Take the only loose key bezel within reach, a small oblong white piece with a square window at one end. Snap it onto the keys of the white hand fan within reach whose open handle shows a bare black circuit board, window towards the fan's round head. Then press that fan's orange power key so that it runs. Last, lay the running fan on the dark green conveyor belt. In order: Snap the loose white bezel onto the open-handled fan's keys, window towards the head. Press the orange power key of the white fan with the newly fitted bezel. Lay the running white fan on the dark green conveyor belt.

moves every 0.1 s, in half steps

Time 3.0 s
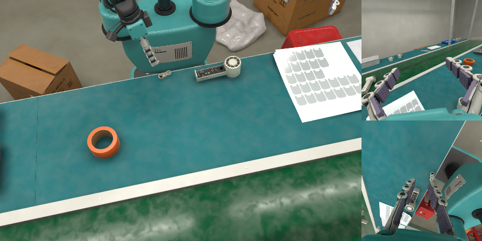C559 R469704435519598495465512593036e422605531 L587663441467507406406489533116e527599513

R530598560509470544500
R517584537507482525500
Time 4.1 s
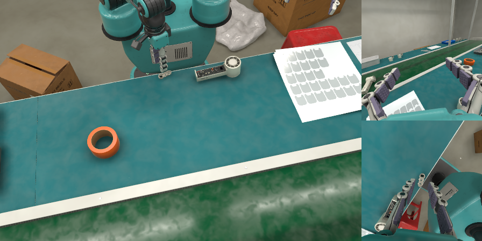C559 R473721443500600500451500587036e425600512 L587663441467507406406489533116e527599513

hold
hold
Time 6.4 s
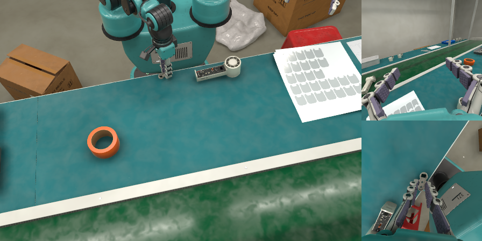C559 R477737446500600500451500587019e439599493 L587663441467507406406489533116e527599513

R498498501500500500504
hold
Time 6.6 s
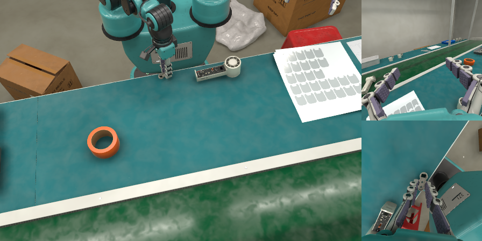C559 R477737446500600500451500587019e439599493 L587663441467507406406489533116e527599513

hold
hold
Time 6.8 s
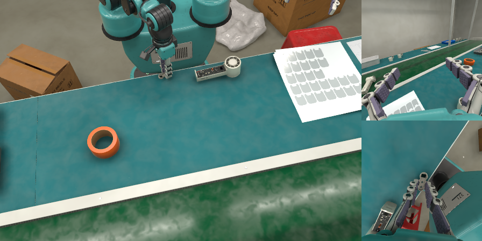C559 R477737446500600500451500587019e439599493 L587663441467507406406489533116e527599513

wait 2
R501482502
R506462501
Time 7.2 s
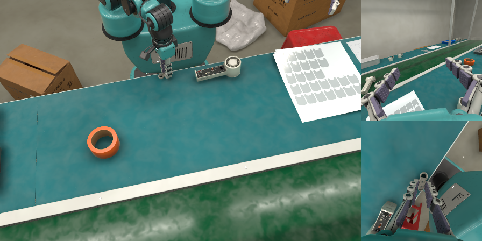C559 R478736446500600500451500587019e439599494 L587663441467507406406489533116e527599513

R511432501500498500500
R518410501500492500500
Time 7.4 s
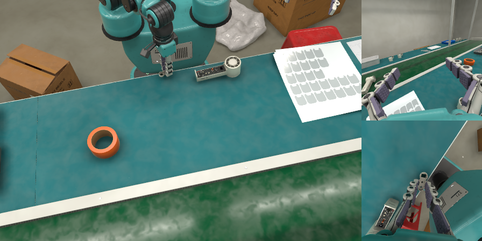C559 R479732446499600500451499587019e435599499 L587663441467507406406489533116e527599513

R528402500500472497500
R537410498500450497500
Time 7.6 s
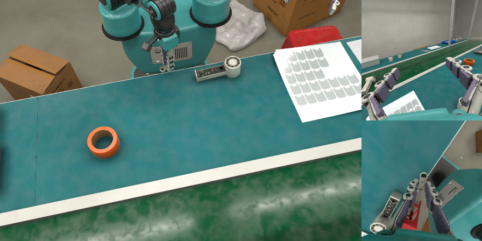C559 R481724446499600500447499585019e429599506 L587663441466507406406489533116e527599513

R544438498500432497500
R544466498500422497500
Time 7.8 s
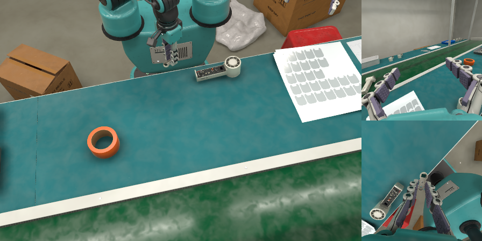C559 R484717445500600501433500574019e426599509 L587663441466507406406489533116e527599513

R544486498499418496500
R542492497499416496500
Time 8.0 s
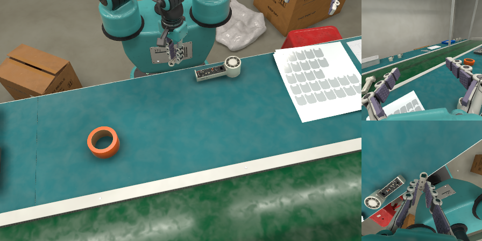C559 R488716445500600501417500556019e426599507 L587663441467507406406489533116e527599513

R542494497499416496500
R540496499499416496500
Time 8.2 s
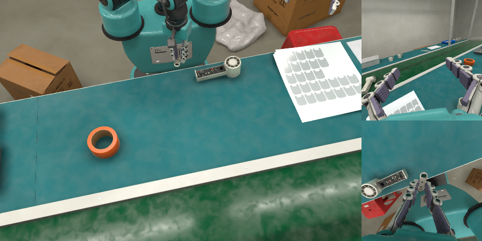C559 R492716445501600501406501535019e428599506 L587663441467507406406489533116e527599513

R540496499499416496500
R540496499498416497500
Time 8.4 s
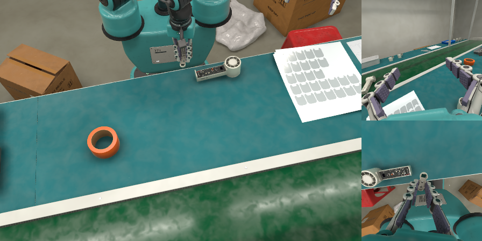C559 R494716445502600501401502517019e430599504 L587663441467507406406489533116e527599513

R540494499498416497500
R542496497498416497500
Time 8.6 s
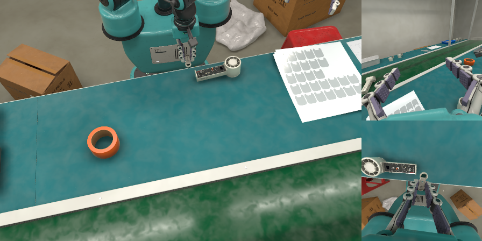C559 R499716444503600501401503487019e431599502 L587663441467507406406489533116e527599513

R542496497498416497500
R542496497498416497500
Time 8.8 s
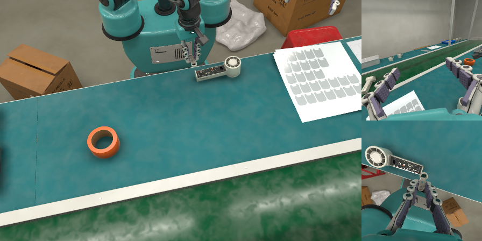C559 R502715444503600501407503463019e433599500 L587663441467507406406489533116e527599513

R540494499496416495500
R541494500496416495500
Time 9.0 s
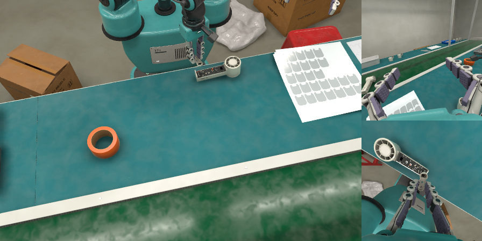C559 R506715444504600501419504442019e435599499 L587663441467507406406489533116e527599513

R540494499496416495500
R540496499495416497500
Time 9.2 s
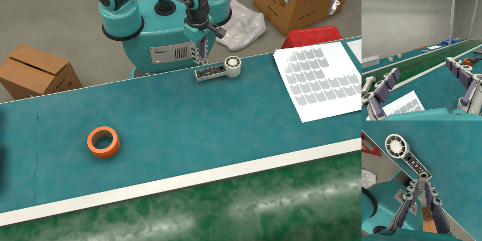C559 R508715444505600501431504428019e437599498 L587663441467507406406489533116e527599513

R542496497495416497500
R542496497495416497500
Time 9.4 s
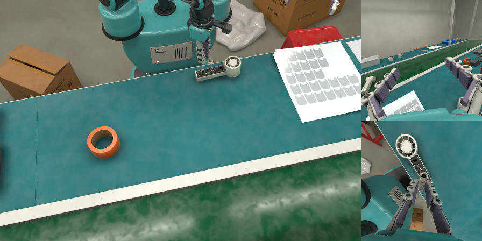C559 R513715444505600501455503411019e439599496 L587663441467507406406489533116e527599513

R542494497495418497500
R540496499495420497500
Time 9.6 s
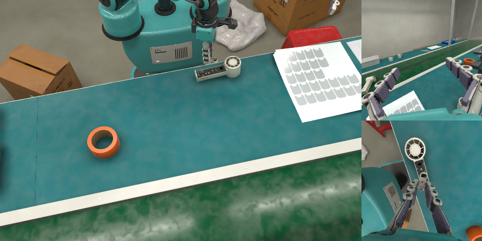C559 R517715443506600501478502402019e441599495 L587663441467507406406489533116e527599513

R536502500495426497500
R530510499498436497500
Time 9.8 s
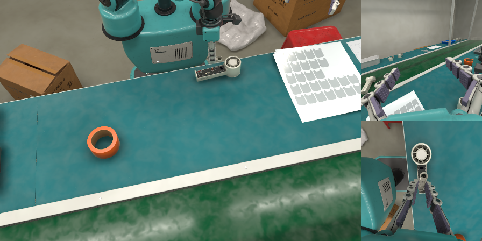C559 R520715443506600501500501400019e443599494 L587663441467507406406489533116e527599513

R520522499498456497500
R510530500499476498500
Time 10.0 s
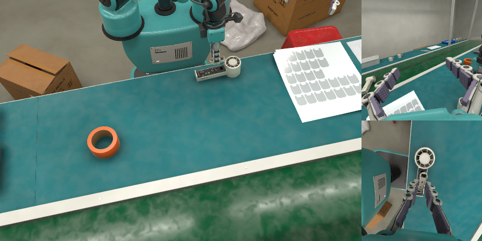C559 R522716443507600501516500401019e445600492 L587663441467507406406489533116e527599513

R501524502
hold
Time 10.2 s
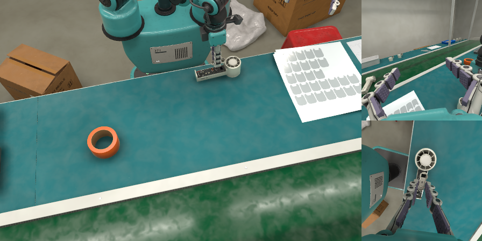C559 R523719443507600501520500402019e447600491 L587663441467507406406489533116e527599513

hold
hold
R498498501
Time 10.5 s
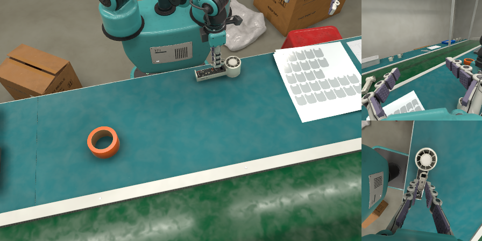C559 R523720443507600501520500402019e448600490 L587663441467507406406489533116e527599513

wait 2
R494504502500498500500
R491512502
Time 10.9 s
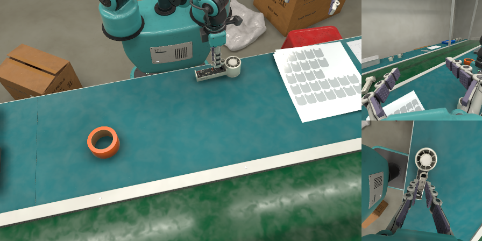C559 R523720443507600501520500402019e448600490 L587663441467507406406489533116e527599513

R491518502
R494520502500498500500
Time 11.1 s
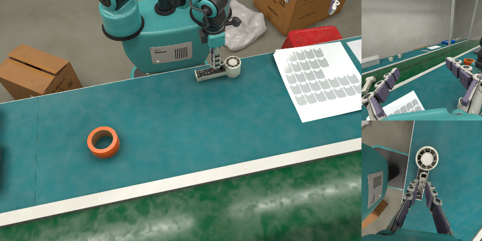C559 R522721443507600501521500402019e448601490 L587663441467507406406489533116e527599513

R498518501
R500514503
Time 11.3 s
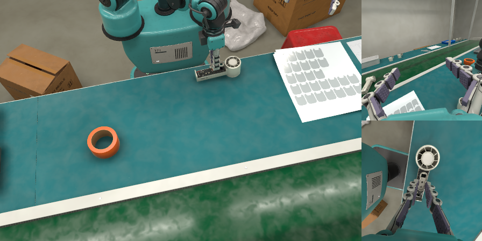C559 R522723443507600501521500402019e450601489 L587663441467507406406489533116e527599513

R500508503
R498504501
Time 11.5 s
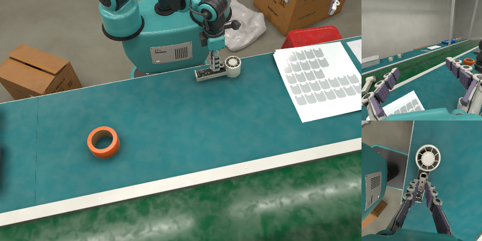C559 R522725443507600501521500402019e451601488 L587663441467507406406489533116e527599513

hold
hold
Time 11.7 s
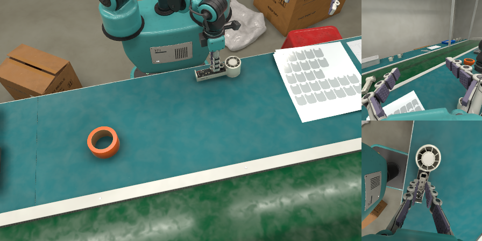C559 R522725443507600501521500402019e451601488 L587663441467507406406489533116e527599513

R498498501
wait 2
R498500501
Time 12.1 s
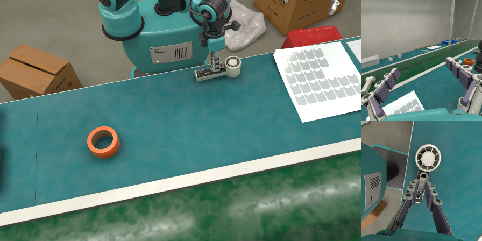C559 R522725443507600501521500402019e451601488 L587663441467507406406489533116e527599513

R498502501
hold
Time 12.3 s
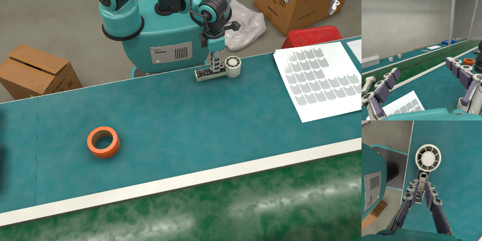C559 R522726443507600501521500402019e451601488 L587663441467507406406489533116e527599513

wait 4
R497498502
hold
hold
R500498503
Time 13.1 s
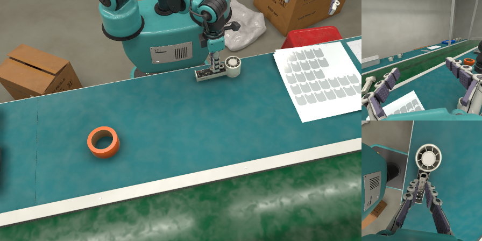C559 R522726443507600501521500402019e451601488 L587663441467507406406489533116e527599513

hold
hold
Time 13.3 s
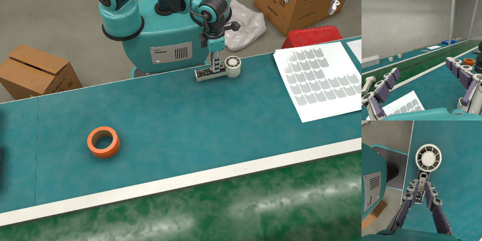C559 R522726443507600501521500402019e452601488 L587663441467507406406489533116e527599513

R498498501
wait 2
R498502501
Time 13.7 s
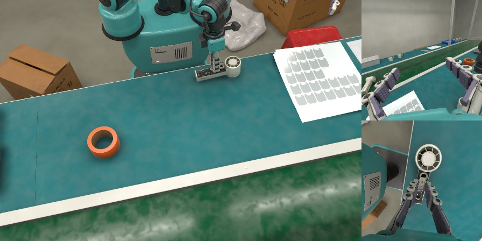C559 R522726443507600501521500402019e452601488 L587663441467507406406489533116e527599513

R498508501
R498512501
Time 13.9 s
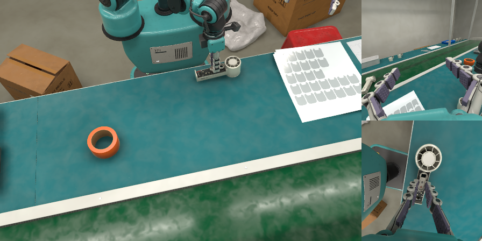C559 R522727443507600501521500402019e452602487 L587663441467507406406489533116e527599513

R498512501
R498510501
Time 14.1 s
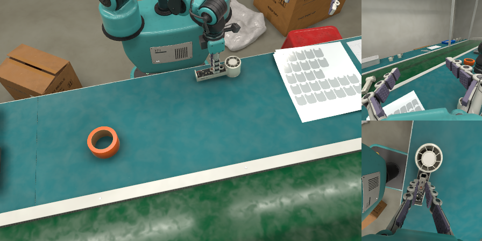C559 R522728443507600501521500402019e453602487 L587663441467507406406489533116e527599513

R498508501
hold
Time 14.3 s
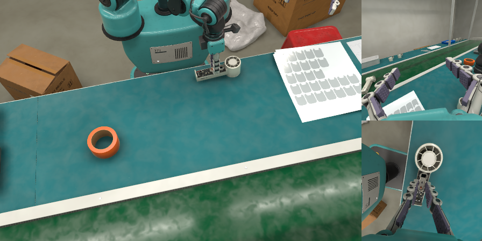C559 R522729443507600501521500402019e453602486 L587663441467507406406489533116e527599513

hold
R498502501
R498498501
